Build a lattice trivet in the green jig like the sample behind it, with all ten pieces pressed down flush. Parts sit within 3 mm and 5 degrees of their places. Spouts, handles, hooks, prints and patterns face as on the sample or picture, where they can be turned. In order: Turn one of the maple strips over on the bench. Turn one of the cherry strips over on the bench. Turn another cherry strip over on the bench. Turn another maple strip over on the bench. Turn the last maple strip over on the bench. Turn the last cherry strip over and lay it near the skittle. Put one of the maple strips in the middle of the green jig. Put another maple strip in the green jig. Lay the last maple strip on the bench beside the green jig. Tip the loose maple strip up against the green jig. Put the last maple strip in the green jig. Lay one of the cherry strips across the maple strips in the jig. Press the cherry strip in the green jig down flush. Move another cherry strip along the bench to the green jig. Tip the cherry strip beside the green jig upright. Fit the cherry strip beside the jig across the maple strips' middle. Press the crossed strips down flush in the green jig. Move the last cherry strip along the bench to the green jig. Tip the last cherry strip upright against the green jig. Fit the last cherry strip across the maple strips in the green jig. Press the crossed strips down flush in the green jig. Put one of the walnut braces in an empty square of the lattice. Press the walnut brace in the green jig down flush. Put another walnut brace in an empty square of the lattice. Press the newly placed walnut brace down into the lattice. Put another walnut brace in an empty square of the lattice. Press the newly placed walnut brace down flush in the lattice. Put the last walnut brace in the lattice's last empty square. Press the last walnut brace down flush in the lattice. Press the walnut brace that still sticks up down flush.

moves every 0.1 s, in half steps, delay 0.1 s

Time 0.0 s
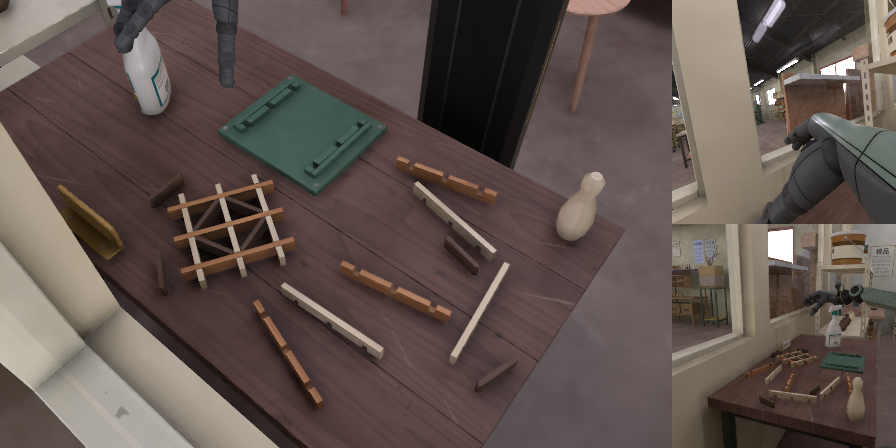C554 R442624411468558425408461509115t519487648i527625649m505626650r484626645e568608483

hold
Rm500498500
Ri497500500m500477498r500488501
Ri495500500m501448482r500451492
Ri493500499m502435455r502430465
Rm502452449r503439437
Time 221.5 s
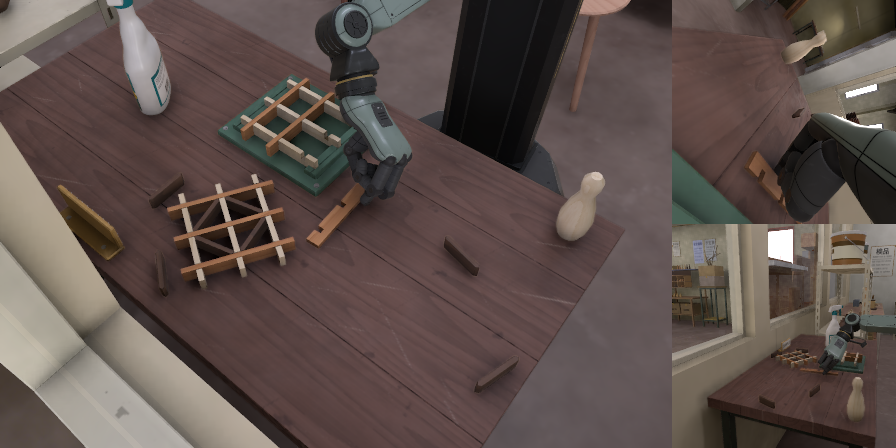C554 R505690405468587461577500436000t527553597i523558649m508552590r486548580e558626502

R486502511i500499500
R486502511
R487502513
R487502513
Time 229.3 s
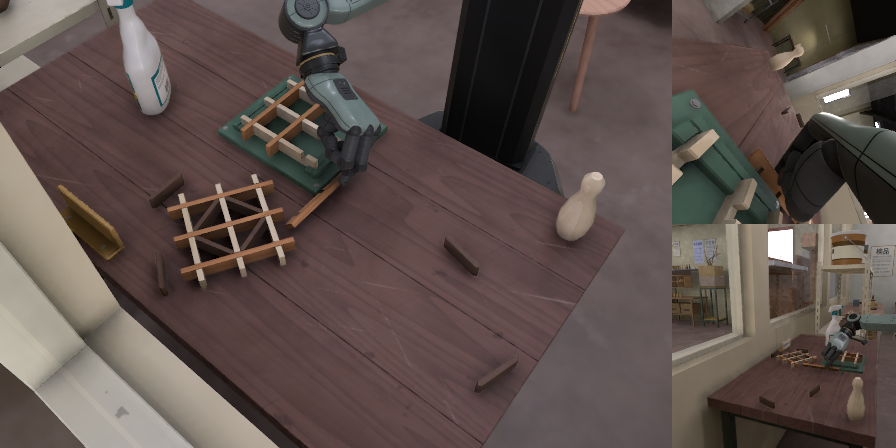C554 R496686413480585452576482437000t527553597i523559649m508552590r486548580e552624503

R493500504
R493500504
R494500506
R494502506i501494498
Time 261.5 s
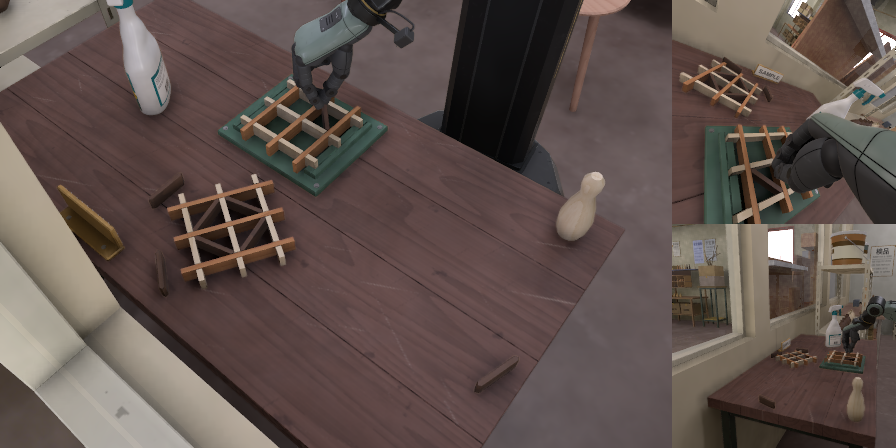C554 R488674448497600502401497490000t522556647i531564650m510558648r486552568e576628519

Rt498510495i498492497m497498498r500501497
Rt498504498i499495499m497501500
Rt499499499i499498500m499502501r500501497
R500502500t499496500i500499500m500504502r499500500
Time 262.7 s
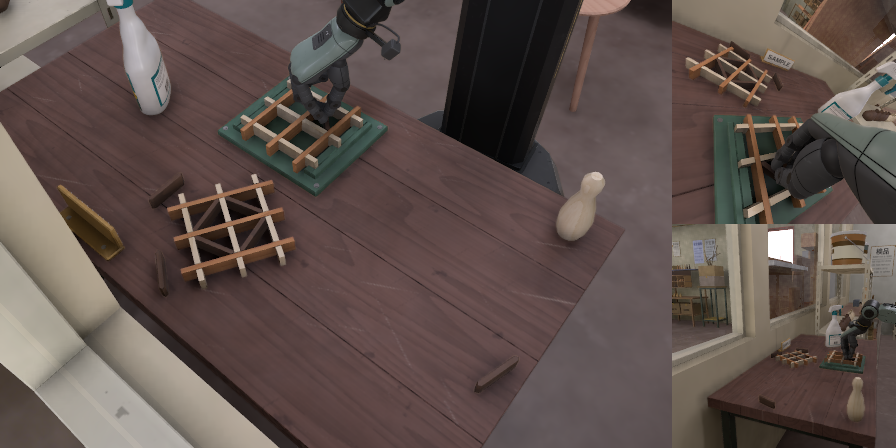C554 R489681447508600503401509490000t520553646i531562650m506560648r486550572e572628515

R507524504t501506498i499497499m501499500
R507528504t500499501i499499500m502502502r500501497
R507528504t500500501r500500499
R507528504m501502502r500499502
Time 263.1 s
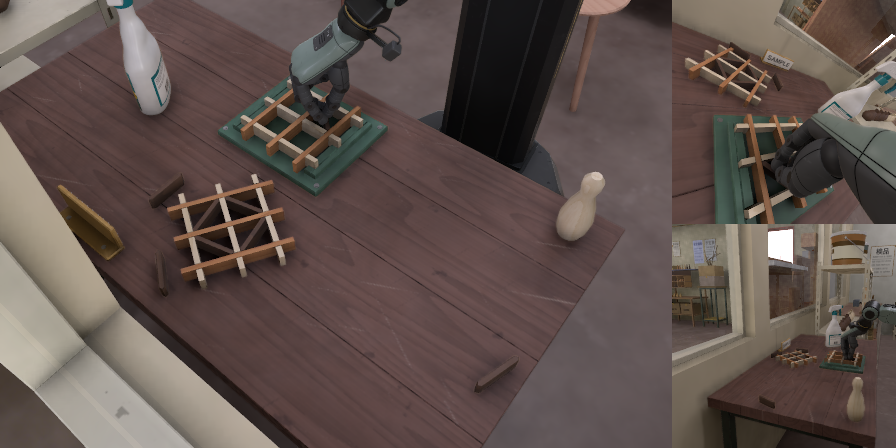C554 R489682447507600502401508491000t520553646i532562650m506557647r486551569e573628516

Rt500503500i499498500m501502502r500499504
Rr500499505
Ri499498499m501502502
R506526503r500499502
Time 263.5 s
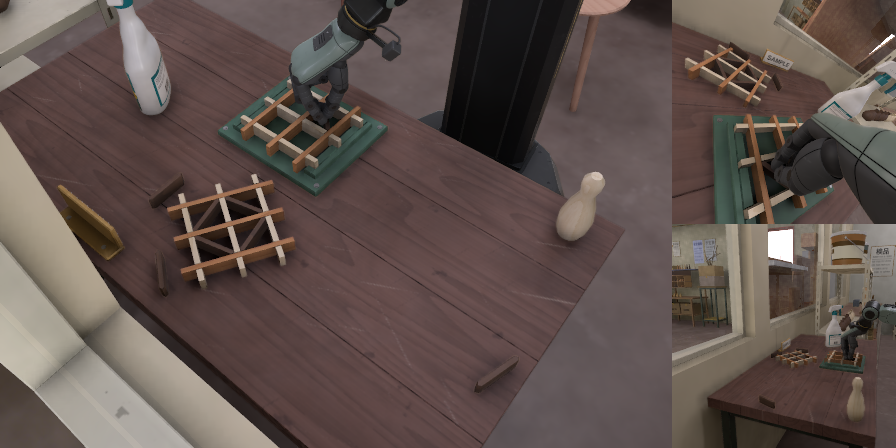C554 R488682448507600502401508491000t521553647i531563650m507557647r486550573e573628516

R501524501i499497499m501501502r500500501
R499522501r500500501
R496520501
Rt499506499i498496499
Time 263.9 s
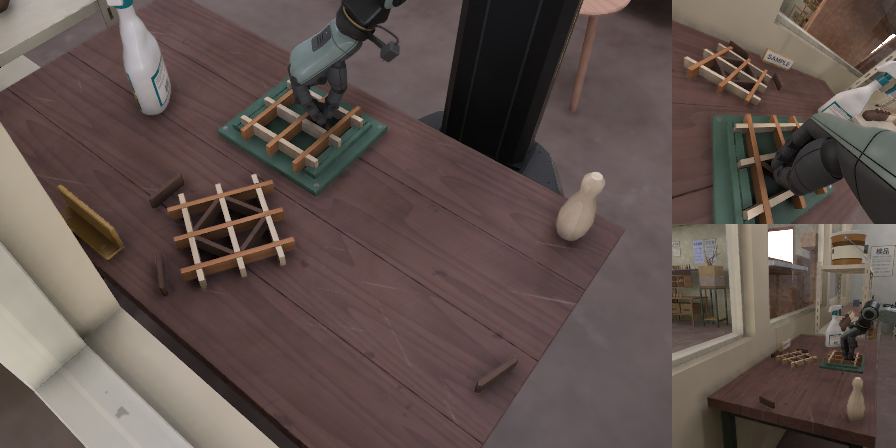C554 R488682448508600503401508491000t521552647i531563650m507555647r486549575e572628515

Rt499507498i498495498m500502501
Rt499508498
Rt499509497m500501501r500500499
Rt500510497i499494498
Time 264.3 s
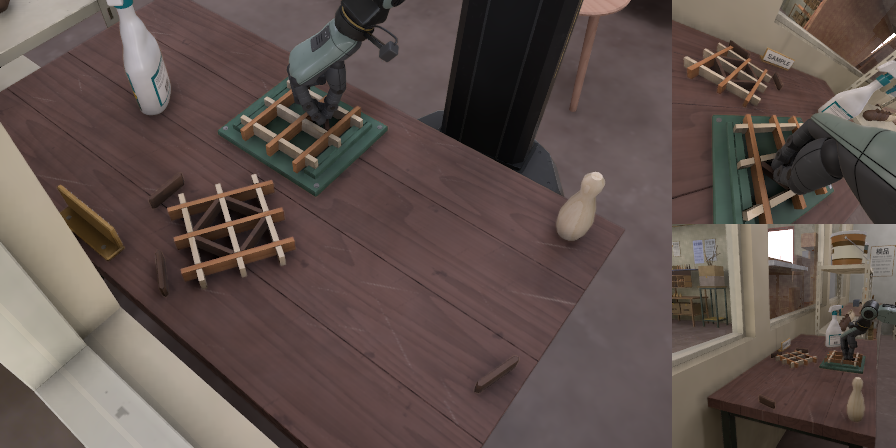C554 R488682447508600503401509491000t521552648i531563650m507555647r486549575e572628515

Rt500511496i498493497
R500518503m501500500r500500499
R500510503t499505498i499498498m501505501r500500501
R499502501t499493500i501509501m501513503r500499503
R499490501t498484501i501511500m501519503r500499505
R501476499m501517503r500499505
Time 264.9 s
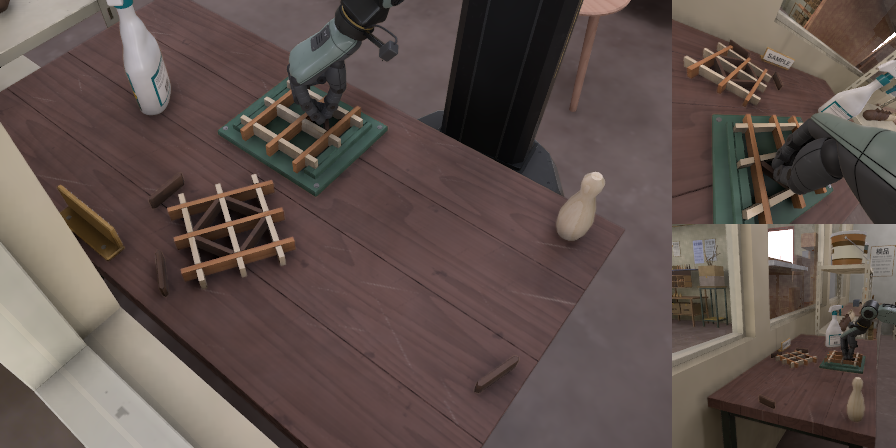C554 R488682448509600504401509491000t522553647i531566650m508559647r486549575e572628515

R518462479501496501500t499489501i499506499m500511501r500500503
R536454457501492501500i499503500
R546464444503482503500t500498500
R547480440506470503500
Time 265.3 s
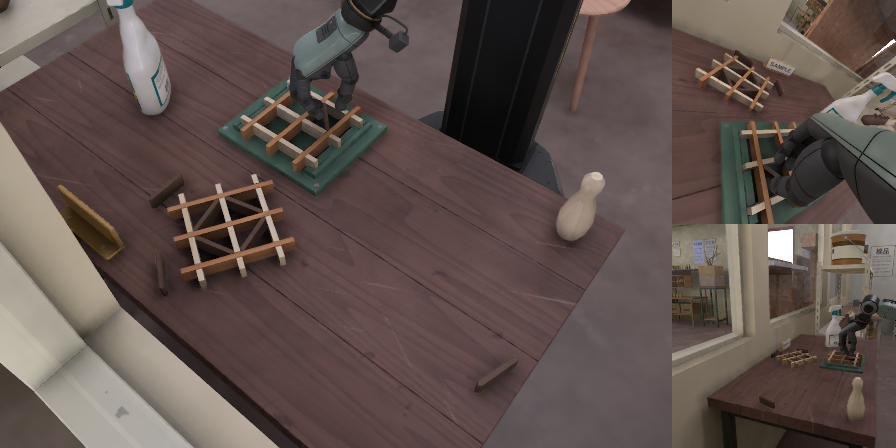C554 R492674443508600504401508488020t520537649i531576650m508576650r486548580e571628514

R545490443506464503500
R542494449506464503500
R542496451507464504500
R542496451506464506500
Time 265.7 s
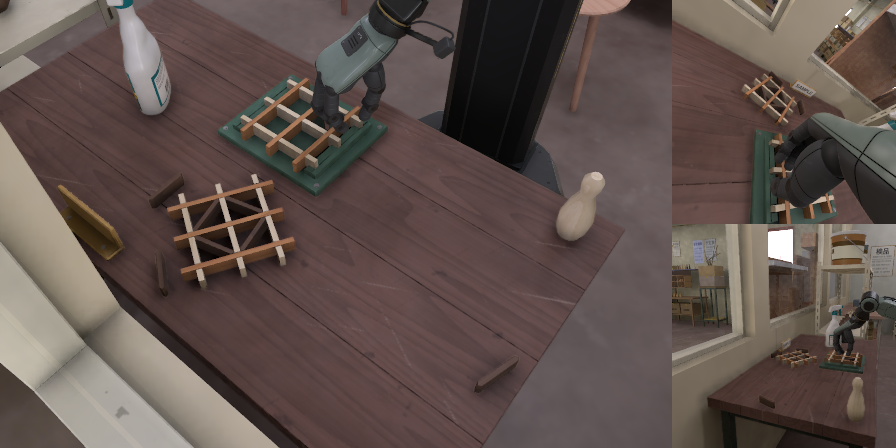C554 R502671431503599510407506464022t520536649i531576650m508577650r486548580e571628512

R542496451504464504500
R542498451504464504500
R540498450503464506500
R540498453503464506500
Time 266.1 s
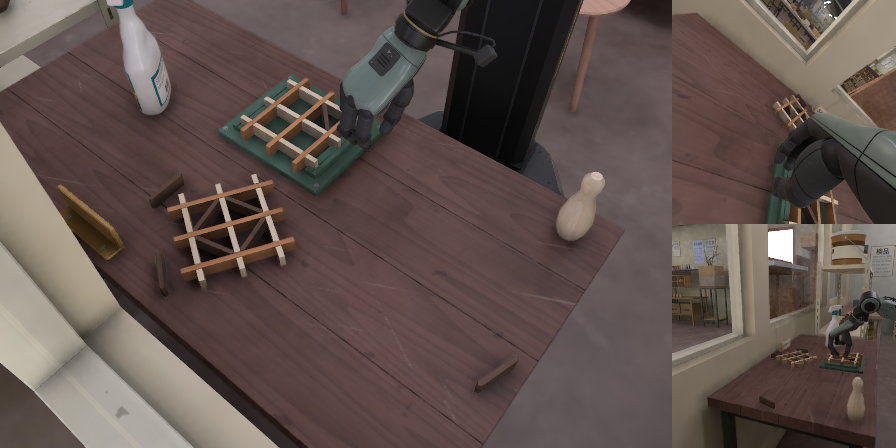C554 R511670420495599515420505440022t520536649i531576650m508577650r486548580e571628510

R540498453503464506500
R542500454502464507500
R542500454502464507500
R540498453500464506500
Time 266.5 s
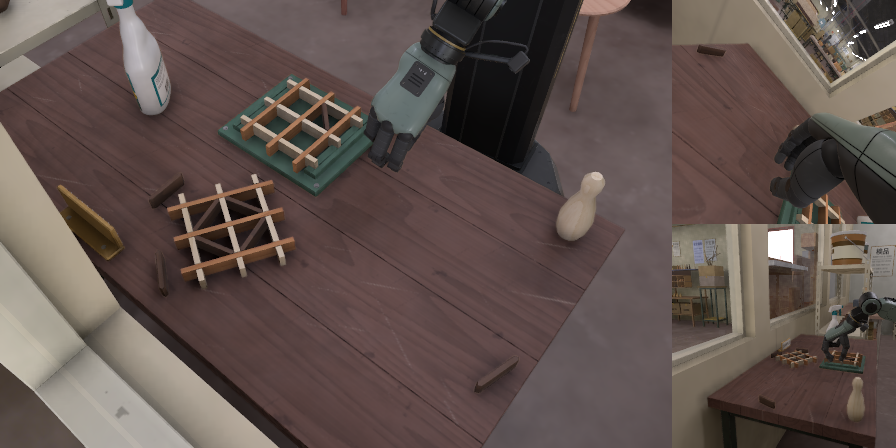C554 R520670410485598515440503420022t520536649i531576650m508577650r486548580e571628508

R542498451500464506500
R542502454499464507500
R542502454499464507500
R540502456499464507500
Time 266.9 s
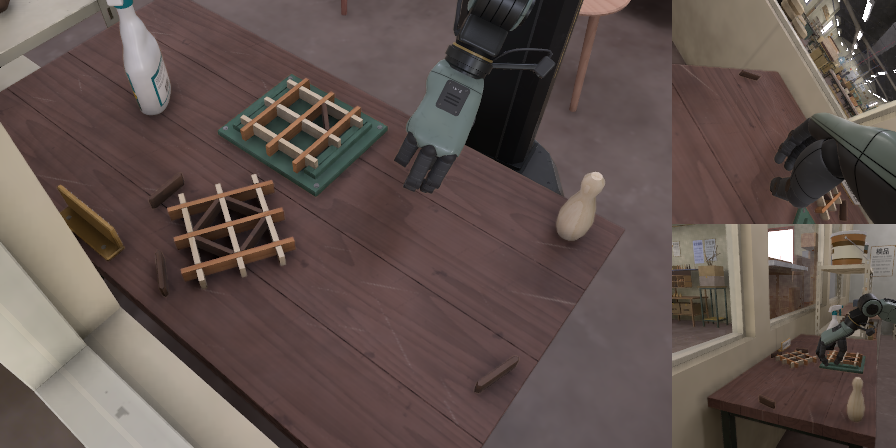C554 R529669399476596510464501407022t520536649i531576650m508577650r486548580e571627505

R540502456499464507500
R542502454499464507500
R539504454497464506500
R540504456496464507500
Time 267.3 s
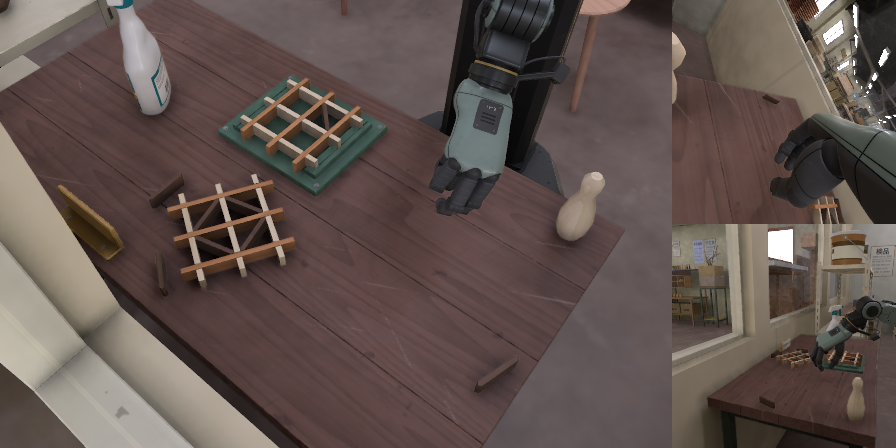C554 R537670388468595502491499400022t520536649i531576650m508577650r486548580e571627501

R540504456496464507500
R540504456496464504500
R539504457496464504500
R538504456494464506500
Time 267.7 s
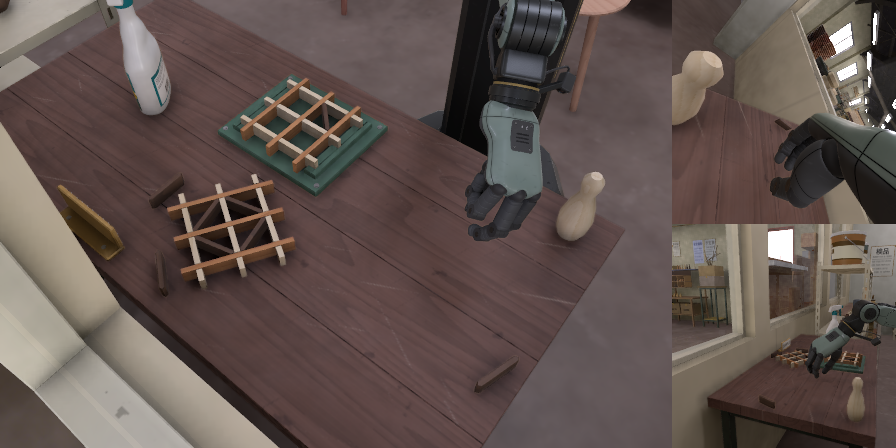C554 R546671378464593490519497402022t520536649i531576650m508577650r486548580e571626497

R539504454493464504500
R540504453493464504500
R546504447496470504500
R549504441496478501500
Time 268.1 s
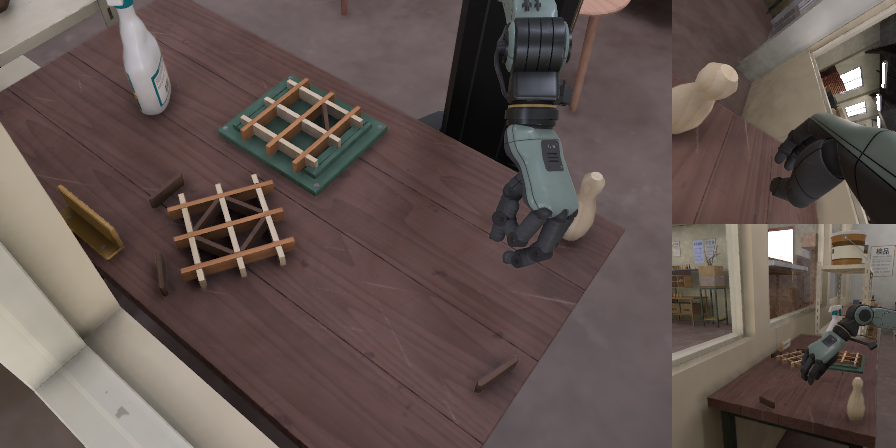C554 R555671367464590476546495411022t520536649i531576650m508577650r486548580e571624491

R539504454497488500500
R524504473
R511500489
hold
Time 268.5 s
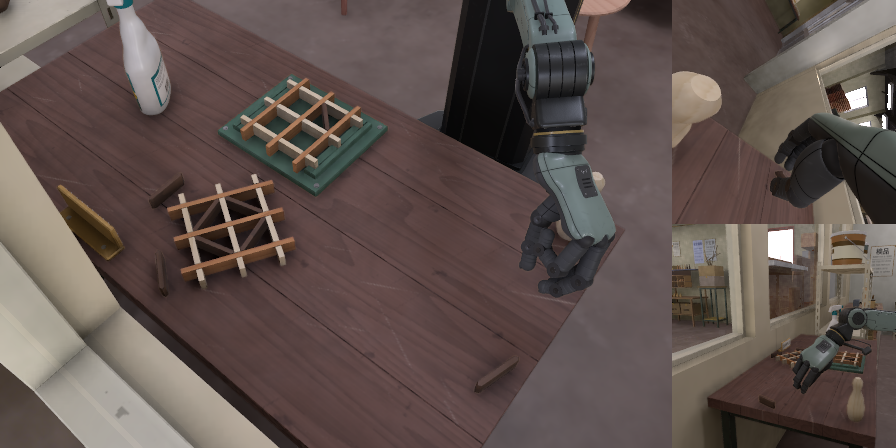C554 R564672357465589471555495416022t520536649i531576650m508577650r486548580e571622482

hold
hold
B501500500
B508500500
